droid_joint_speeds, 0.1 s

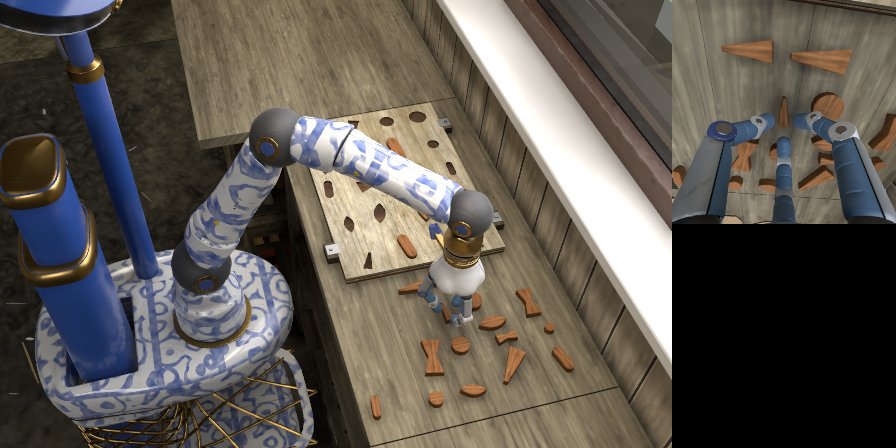R joints -2 24 -40 85 16 77 -16, 477 -214 836, 0 1 -100, 92 -40 -1, 26, tips 0 -21 147, 18 10 147, -18 10 147. Torso joints 273. Base. Camera 90 -921 1943, 16 64 -75, 97 -25 0

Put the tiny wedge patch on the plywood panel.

[0.01, 0.05, 0.03, 0.16, 0.04, -0.20, -0.04, 0.82, 0.000, 0.000, 0.000, 0.000, 0.000, 0.000, 0.000, 0.000, 0.000, 0.000, 0.000, 0.000, 0.00]
